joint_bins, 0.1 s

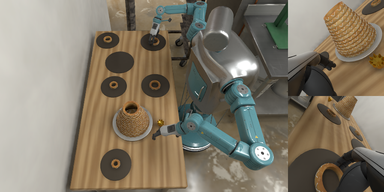R joints 111 128 -106 110 116 -69 -69, 247 -514 899, 1 1 -100, 71 71 2, 77, tips 15 0 125, 21 92 126, 4 93 125. L joints 106 78 -94 133 66 -63 47, 449 276 973, 0 0 -100, -97 25 0, 96, tips 15 14 122, 21 -106 124, 4 -109 124. Torso joints 259. Base. Camera 679 612 1976, -16 -51 -84, -96 29 1

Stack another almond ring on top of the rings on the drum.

128 128 130 128 128 127 129 161 128 128 128 128 127 128 128 128 128 128 128 128 128 128 128 128 255 128 128 128 128 128 128 128 128 128 128 128 128 128
